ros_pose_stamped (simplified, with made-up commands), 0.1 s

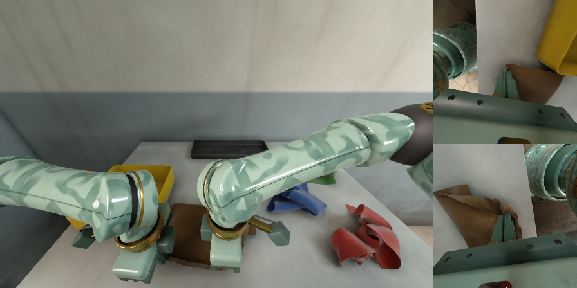R 371 -17 875, 1 1 -100, -100 8 -1, 2. L 365 121 870, 7 -1 -100, 99 -8 7, 2. Base. Head 0 32. Camera 226 0 1243, 85 0 -52, 0 -100 0
right_pose: {position: {x: 0.3711, y: -0.0174, z: 0.8753}, orientation: {x: -0.677, y: 0.736, z: -0.001, w: 0.007}}
right_gripper: {position: 0.0019}
left_pose: {position: {x: 0.3651, y: 0.1214, z: 0.8700}, orientation: {x: 0.736, y: 0.676, z: 0.025, w: 0.028}}
left_gripper: {position: 0.0019}
base: {forward: 0.0000, left: 0.0000, turn_left: 0.000}
head: {pan: 0.000, tilt: 0.551}

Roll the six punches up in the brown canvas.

right_pose: {position: {x: 0.3672, y: -0.0278, z: 0.8858}, orientation: {x: -0.677, y: 0.736, z: 0.009, w: 0.015}}
right_gripper: {position: 0.0000}
left_pose: {position: {x: 0.3652, y: 0.1211, z: 0.8701}, orientation: {x: 0.736, y: 0.676, z: 0.026, w: 0.027}}
left_gripper: {position: 0.0000}
head: {pan: -0.002, tilt: 0.551}
